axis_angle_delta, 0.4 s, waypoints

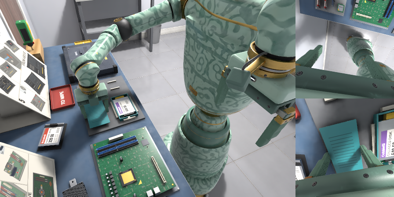R 577 -58 30, 0 0 -100, -100 0 0, 77. L 324 340 304, 0 0 -100, 0 -100 0, 110. Base. Camera 602 496 588, -30 -67 -68, -92 40 2

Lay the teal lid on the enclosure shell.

right position: -0.1 0.0 0.5; rotation: 0.39 -0.70 0.60 0.1; gripper: 6.7
left position: 0.0 0.0 0.0
base: 0.0 0.0 0.0
